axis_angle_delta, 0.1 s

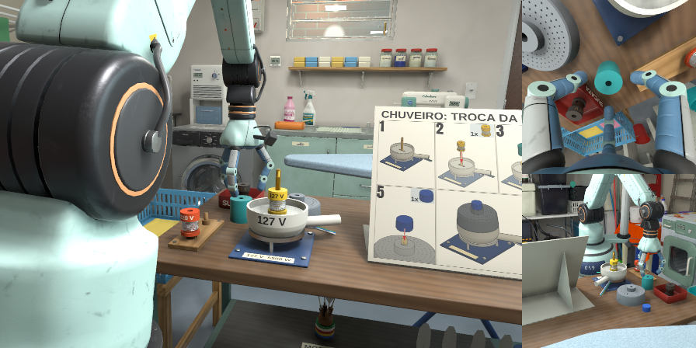R 447 206 881, 0 0 -100, -74 67 0, 71, tips 0 -43 146, 37 22 146, -38 22 146. Base. Camera -176 -263 1079, 81 54 -21, 56 -83 2

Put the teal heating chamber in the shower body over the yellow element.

position: 0.1 0.3 -0.2; rotation: 0.47 -0.85 0.24 0.5; gripper: 7.1; thumb: 0.0 0.0 0.0; index: 0.0 0.0 0.0; middle: 0.0 0.0 0.0
